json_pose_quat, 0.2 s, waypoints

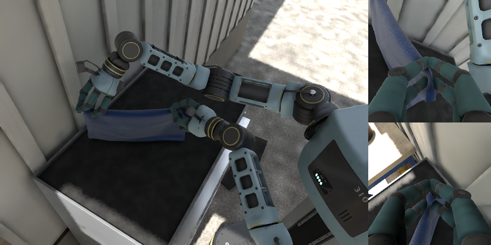R 684 -410 179, 63 26 -73, 18 -96 -19, 0, tips 19 -4 131, 19 5 133, -19 8 128, -19 -9 130. L 423 -356 180, 42 -83 -37, -65 -56 52, 0, tips 19 4 131, 19 -5 133, -19 -8 130, -19 9 130. Camera 618 143 793, -25 -57 -78, -95 28 10
{"right": {"position": [0.684, -0.410, 0.179], "rotation": [0.122, -0.929, -0.053, -0.346], "gripper": 0.000, "thumb": [0.019, -0.004, 0.131], "index": [0.019, 0.005, 0.133], "middle": [-0.019, 0.008, 0.128], "ring": [-0.019, -0.009, 0.130]}, "left": {"position": [0.423, -0.356, 0.180], "rotation": [0.422, 0.799, -0.210, 0.373], "gripper": 0.000, "thumb": [0.019, 0.004, 0.131], "index": [0.019, -0.005, 0.133], "middle": [-0.019, -0.008, 0.130], "ring": [-0.019, 0.009, 0.130]}}

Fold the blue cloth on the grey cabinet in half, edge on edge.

{"right": {"position": [0.685, -0.410, 0.191], "thumb": [0.019, 0.026, 0.109], "index": [0.019, -0.039, 0.093], "middle": [-0.019, -0.027, 0.102], "ring": [-0.019, 0.029, 0.100]}, "left": {"position": [0.422, -0.356, 0.192], "thumb": [0.019, -0.026, 0.110], "index": [0.019, 0.040, 0.092], "middle": [-0.019, 0.030, 0.099], "ring": [-0.019, -0.029, 0.100]}}
